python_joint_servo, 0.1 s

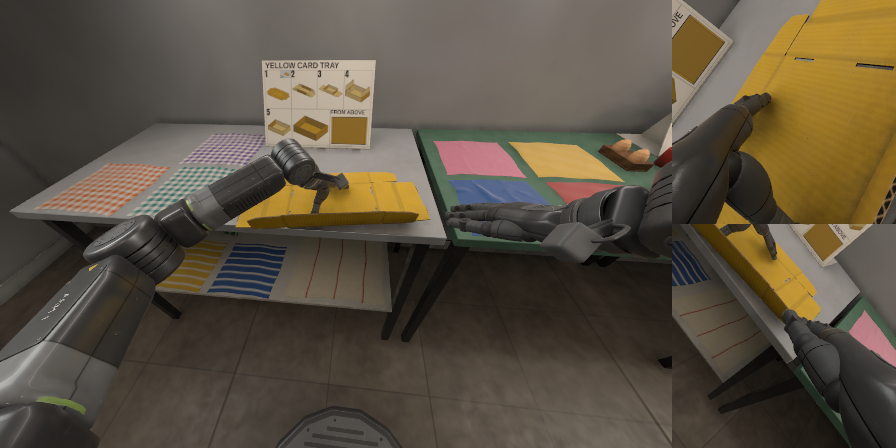R joints 110 71 -79 135 82 -75 45, 407 -213 953, 0 0 -100, 93 38 0, 29, tips 56 103 74, 26 141 100, 5 154 102, -18 145 97, -40 123 85. L joints 84 27 -69 80 57 -68 28, 649 90 835, 0 1 -100, -92 39 1, 96, tips 11 37 106, 29 -141 101, 18 -147 106, -17 -141 102, -30 -124 85. Torso joints 182. Base. Head 6 36. Camera 161 8 1265, 70 9 -71, 10 -99 -2
right.servo_j([1.922, 1.236, -1.383, 2.352, 1.431, -1.314, 0.778])
right.gripper.move(0.029)
right.move_thumb(0.056, 0.103, 0.074)
right.move_index(0.026, 0.141, 0.100)
right.move_middle(0.005, 0.154, 0.102)
right.move_ring(-0.018, 0.145, 0.097)
right.move_little(-0.040, 0.123, 0.085)
left.servo_j([1.466, 0.469, -1.202, 1.394, 0.991, -1.193, 0.483])
left.gripper.move(0.096)
left.move_thumb(0.011, 0.037, 0.106)
left.move_index(0.029, -0.141, 0.101)
left.move_middle(0.018, -0.147, 0.106)
left.move_ring(-0.017, -0.141, 0.102)
left.move_little(-0.030, -0.124, 0.085)
torso.move(0.182)
base.move(0.000, 0.000, 0.000)
head.move(0.106, 0.627)

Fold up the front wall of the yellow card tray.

right.servo_j([1.924, 1.233, -1.382, 2.347, 1.433, -1.316, 0.776])
right.move_index(0.027, 0.143, 0.097)
right.move_ring(-0.018, 0.144, 0.098)
right.move_little(-0.039, 0.123, 0.085)
left.servo_j([1.462, 0.433, -1.223, 1.401, 0.879, -1.277, 0.710])
left.move_thumb(0.015, 0.036, 0.107)
left.move_index(0.026, -0.141, 0.100)
left.move_middle(0.015, -0.140, 0.113)
